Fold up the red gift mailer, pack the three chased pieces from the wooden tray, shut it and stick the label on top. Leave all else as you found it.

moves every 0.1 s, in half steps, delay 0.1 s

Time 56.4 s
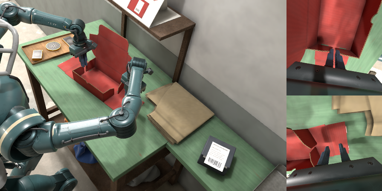C546 R506727466491599508576512437027e501673388 L444727514511599492435501424007e364664519

R545484466504500501500
R565508451507500503500
R563540453509500505500
R543570469509500505500
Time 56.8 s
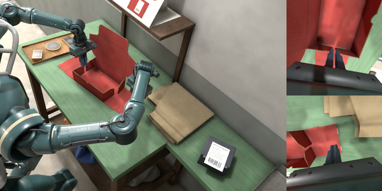C546 R517728457489599513576517437000e503676378 L444727514511599492435501424007e364664519

R518582489509500505500e504530475
R495560507509500503500e502518488
R484526515509500503500
R483498517515500506500
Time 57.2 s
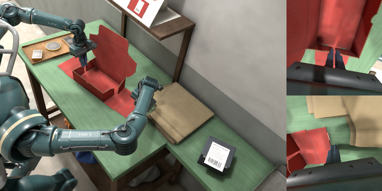C546 R517740456487597519576522439000e504681375 L444727514511599492435501424007e364665519

R488484512524502510514
R489472506528502510500
R488468504530502507531
R488464504527502502500
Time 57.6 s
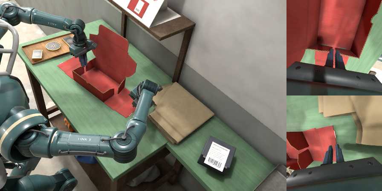C546 R515734458482591538573538443019e503682366 L444727514511599492435501424007e364665519

R490464502520502499500
R494476503512500498500
R498494502504500499500
hold
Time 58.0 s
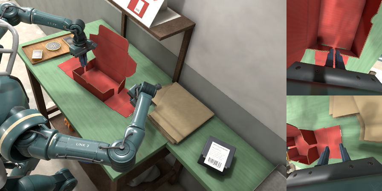C546 R513729458483587547573543447032e503682361 L444727514511599492435501424007e364665519

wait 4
R501504504
hold
R502504502
hold
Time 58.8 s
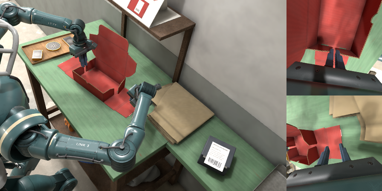C546 R513730458483587546573543447032e503682361 L444727514511599492435501424007e364665519

hold
R505514503479500497497
R507524505458498493500
R509528507448498490500
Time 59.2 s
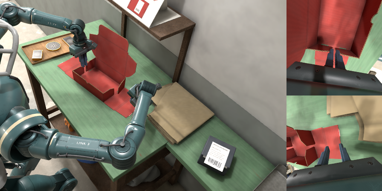C546 R514732458485593534574533442029e503681368 L444727514511599492435501424007e364665519

R509528505452498490500
R505534503466498491500
R501536504481500493500
R500534502491500497500
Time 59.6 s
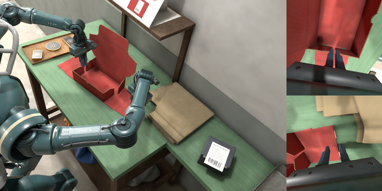C546 R515738459490599509576513437029e503679382 L444727514511599492435501424007e364665519

R501526504
R500516502
R500508502
hold
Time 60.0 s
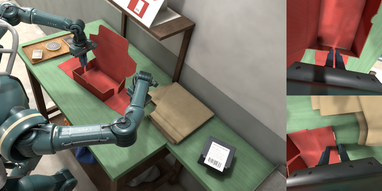C546 R515741459491599508576512437029e503680383 L444727514511599492435501424007e364665519

hold
R495506507
R492504511
R488504512
R490504512
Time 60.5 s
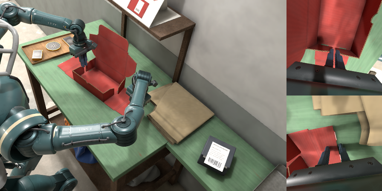C546 R513741460491599507576511436029e503680384 L444727514511599492435501424007e364665519

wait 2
R495502507
R495500507
R495498507
R495496507
R495490507
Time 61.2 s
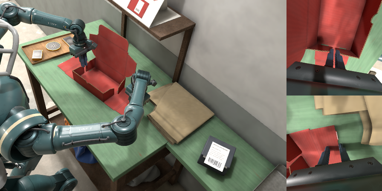C546 R513741460491599507576511436030e503680384 L444727514511599492435501424007e364665519

R493484507
R491476510
R488470512
R483466517
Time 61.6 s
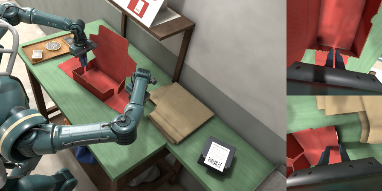C546 R513737460491599507576511436030e502678384 L445727514511599492435501424007e364665519

R479466520
R477468522
R473474523e496484513
R472480525e494482515
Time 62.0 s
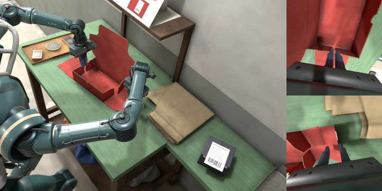C546 R510730463492599507576511436030e502675386 L445727514511599492435501424007e364664519

R477484520502498502470
R506486497505498503500
R540488471507500503500
R561510453509502505500
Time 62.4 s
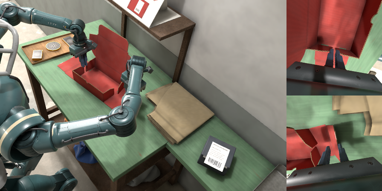C546 R509725464491599509577513437016e502673384 L444727514511599492435501424007e364665519

R561534453509500505500
R540532469
hold
R502502502500500500500
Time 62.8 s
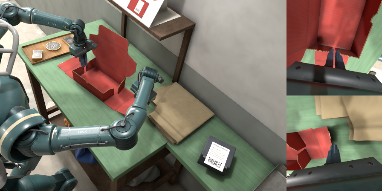C546 R519730455489598513576517438000e503676377 L444727514511599492435501424007e364665519

hold
R502508502
R502538502504500501500
R502568500507500503500
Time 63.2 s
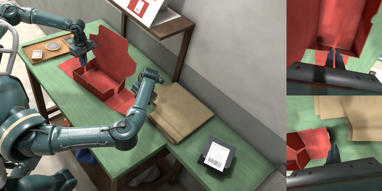C546 R519731456489598514576517438000e503678376 L444727514511599492435501424007e364665519

R495560507509500505500
R486528514509500503500
R483498517515500506500
R488482512524502510514
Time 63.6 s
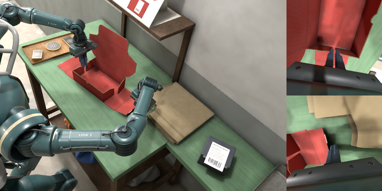C546 R517740457487597520576523439000e504682374 L444727514511599492435501424007e364665519

R489472508530502509500
R485468505530500507531
R482466503525500502500
R488466502520502499500
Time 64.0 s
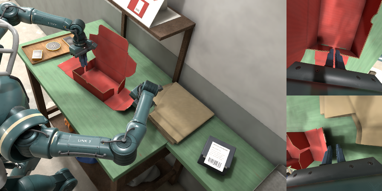C546 R515734458482590540573540445023e503683364 L444727514511599492435501424007e364665519

R494476503
R498492502504500499500
hold
hold
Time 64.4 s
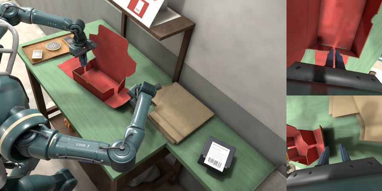C546 R513729458483587547573542447031e503683361 L444727514511599492435501424007e364665519

R493482509503502493524 L498524502
R483460519506504489500 L498522502
R471448533507502491500e500474512
R463454545e501470532
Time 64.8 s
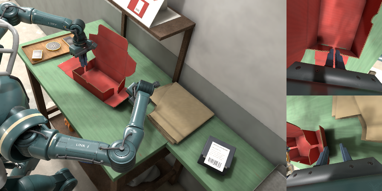C546 R511724460489586549575540447045e503680361 L444727515510599492435501424007e364664519

R458464552502500500500e502478538
R458474553502502498500e501482544
R458486555504502497500
R458496555504502497500
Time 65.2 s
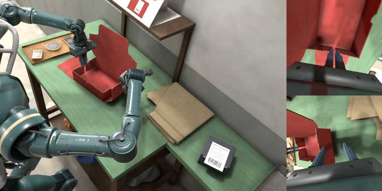C546 R502716471490586551575540447055e503676370 L445727514511599492435501424007e364665519

R460508555506500499500
R464518553508500501500
R467530548511500504500
R469538544509500505500
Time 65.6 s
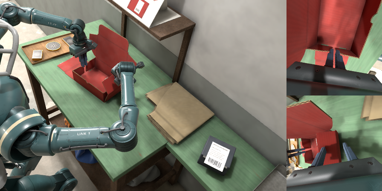C546 R494718481490583555575542449055e503677378 L444727514511599492435501424007e364665519

R477536534503502495500
R485532523496506487500
R492530513489506480500
R496530511486506478497
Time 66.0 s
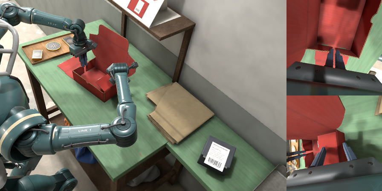C546 R489724487495583556576540448055e502677384 L444727514510599492435501424007e364665519

R499534506484508476500
R501534504482508477493
R504532501485506480500
R508532499488504486490
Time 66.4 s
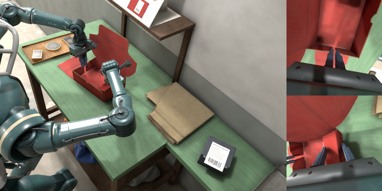C546 R488730488512588546578520441048e500674392 L444727514511599492435501424007e364665519

R511532494490504486489
R511532494490504486490e493490519 L498522500
R512526496489504484489e492492524 L498512500
R513518496491506483482e491492522 L498502500
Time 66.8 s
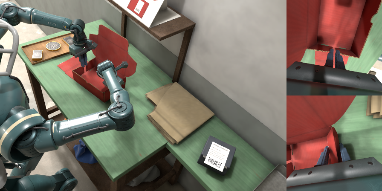C546 R490735487522589539578508438027e499673396 L444727514510599492435501424007e364664519

R515512495498504486500 L500502500
R516504499506502489490 L502504500
R514498502511500490492
R511496504511502490493
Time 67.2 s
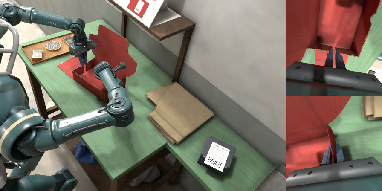C546 R492736486531587539577500437012e499672396 L444726515510599492435500424009e364664519

R507496505507502493495
R505498503503502495495
hold
R504498501504504497500
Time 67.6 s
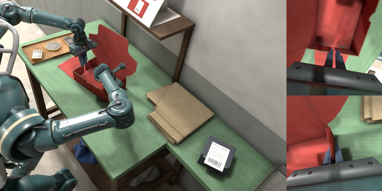C546 R493736486533585541578500437008e499672395 L444726515510599492435500424009e364664519

hold
hold
hold
R505502503504504497508
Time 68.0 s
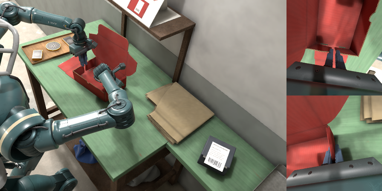C546 R493736486533585541578500437008e499672395 L444726515510599492435500424009e364664519

R505508503
R505516503
R502524502502502498508
R502536502
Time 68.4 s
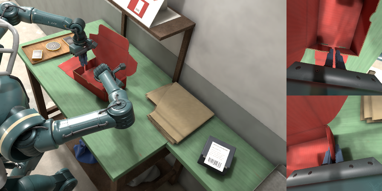C546 R493736487533585541578501437009e499673395 L444726515510599492435501424008e364664519

R502548502
R502548500
R504546499501500496508
hold
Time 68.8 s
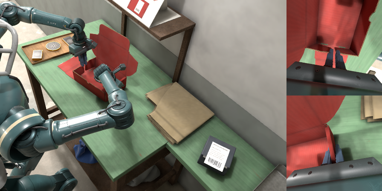C546 R493738487532585541577501437010e499674396 L444726514510599492435501424009e364664519

hold
R504540501
R504538501505502495490 L502506502500500500507
R504530501 L503494508502498500500
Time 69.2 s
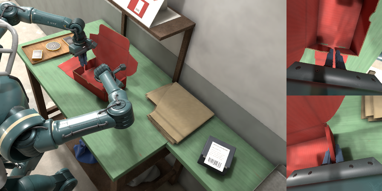C546 R493738486532586540577501437010e499674396 L444726514510599492435501424010e364664519

R504522501 L500484514502492498516
R504520501 L482484525497468496500
L457494535493444495500
L448504539491432495500
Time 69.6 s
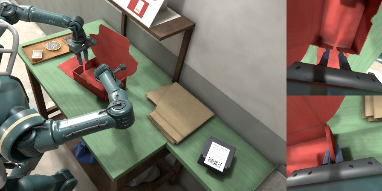C546 R493738486532586540577501437009e499674396 L441723518513599494448502415030e357663520

L450512539489428498500
L457516535490428502500e456494505
L461522535489430506500
L467524532489430506500
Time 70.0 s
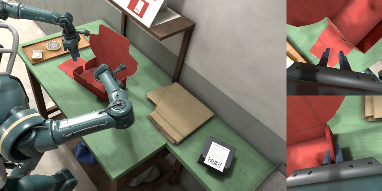C546 R493738486532586540577500437009e499673396 L431726526517598495497495400030e347662522

L467526534489428506500
L467524534489430508500
L467524534489430508500
L467526532489430508500e484500501
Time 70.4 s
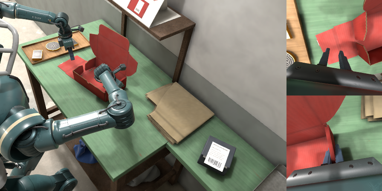C546 R493738486532586540577500437009e499673396 L424730533515599495546488412030e342663523

L470528529489434508500e488500500
L481532519491458510500
L491538510495484509500
L500538502
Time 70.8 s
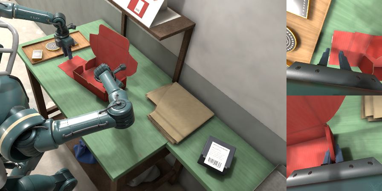C546 R493738486532586540577500436009e499673396 L418736537511599493576487437030e342665523

L502532502
L502520502
L502512502
hold
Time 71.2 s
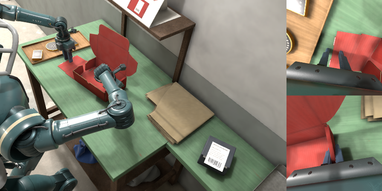C546 R493738486532586540577500436009e499673396 L418740537510599493577488437030e343666523

L502512502498500500500
hold
hold
L505508495
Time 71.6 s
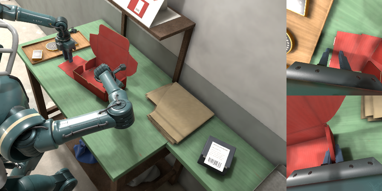C546 R493738486532586540577500436009e499674396 L418740537509599493577488437030e343666523

L507504491500498500500
L510504488
L512504488498498498500
L511502490
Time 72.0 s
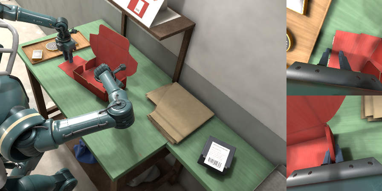C546 R493738486532586540577500436009e499673396 L419740536509599493578489438030e344666523

L509502492
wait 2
L506502497
L506500497
L508498497
L508494497
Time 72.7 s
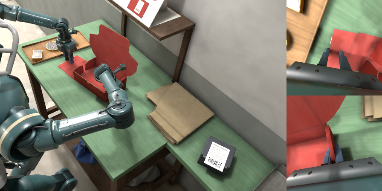C546 R493738486532586540577500436009e499673396 L420740535509599493578489438031e345665523

L508490497
L507484495
L511476492
L513468490
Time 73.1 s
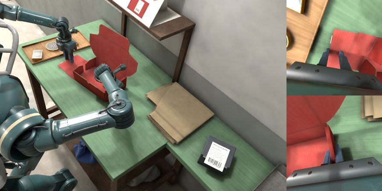C546 R493738486533586540577500436009e499673396 L420738535509599493578489438031e345664523

L518466487
L522466484
L525468482
L527472479
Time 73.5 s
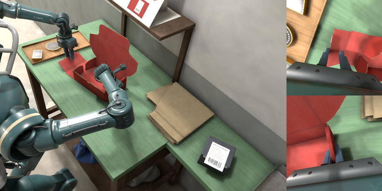C546 R493738486533586540577500436009e499673396 L422731534509599493578489439031e346661522

L529478477
L523484482498502498469
L495484505499502496500e486492498
L462488530499500492500e452496502
